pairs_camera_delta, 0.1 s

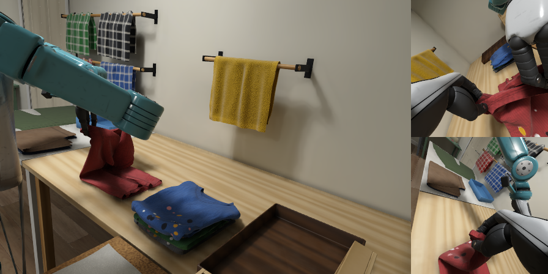R -397 -18 951, -9 94 33, -5 -34 94, 2, tips 16 42 123, 21 59 125, 4 58 125. L -305 -41 1060, 9 97 22, -94 1 33, 2, tips 17 -41 122, 21 -58 125, 5 -57 124. Base. Camera 462, 8 -96 -28

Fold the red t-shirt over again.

R: position x=+21 y=+17 z=-14 rotation rx=+1.1 ry=+0.0 rz=+0.2 grip=-2 thumb thumb_x=+1 thumb_y=+13 thumb_z=-5 index index_x=-1 index_y=-11 index_z=-4 middle middle_x=+0 middle_y=-6 middle_z=-2 | L: position x=+21 y=+16 z=-13 rotation rx=-0.1 ry=+0.1 rz=-0.5 grip=-2 thumb thumb_x=+0 thumb_y=-13 thumb_z=-5 index index_x=-1 index_y=+11 index_z=-4 middle middle_x=-1 middle_y=+3 middle_z=-1 | base forward=+0 left=+0 turn_left=+0.0
